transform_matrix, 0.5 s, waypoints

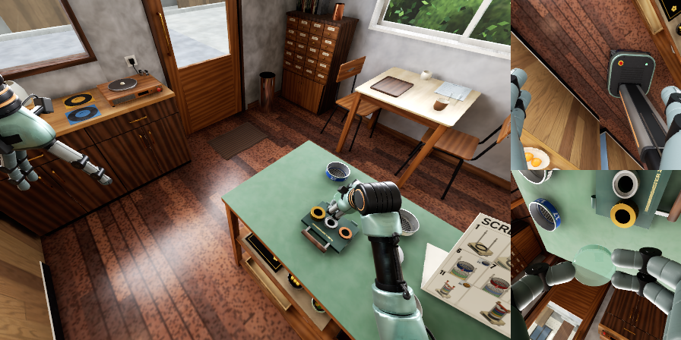R 537 -278 218, 58 -7 -81, -60 64 -48, 31, tips 0 -27 130, 12 21 130, -12 21 130. L 410 362 472, 0 0 -100, 0 -100 0, 126, tips 0 75 145, 12 -74 147, -12 -74 147. Base. Camera 133 -1 782, 69 -1 -72, -2 -100 0
right matrix: -0.553 -0.600 0.579 0.537 -0.765 0.640 -0.067 -0.278 -0.330 -0.480 -0.813 0.218; gripper: 0.031; thumb: 0.000 -0.027 0.130; index: 0.012 0.021 0.130; middle: -0.012 0.021 0.130
left matrix: 1.000 0.000 -0.002 0.410 0.000 -1.000 -0.002 0.362 -0.002 0.002 -1.000 0.472; gripper: 0.126; thumb: 0.000 0.075 0.145; index: 0.012 -0.074 0.147; middle: -0.012 -0.074 0.147
base: 0.000 0.000 0.000

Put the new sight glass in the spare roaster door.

right matrix: -0.610 -0.686 0.395 0.543 -0.761 0.647 -0.051 -0.281 -0.221 -0.332 -0.917 0.095; gripper: 0.016; thumb: 0.000 -0.021 0.128; index: 0.012 0.017 0.128; middle: -0.012 0.017 0.129
left matrix: 1.000 0.000 -0.003 0.411 0.000 -1.000 -0.003 0.362 -0.003 0.003 -1.000 0.472
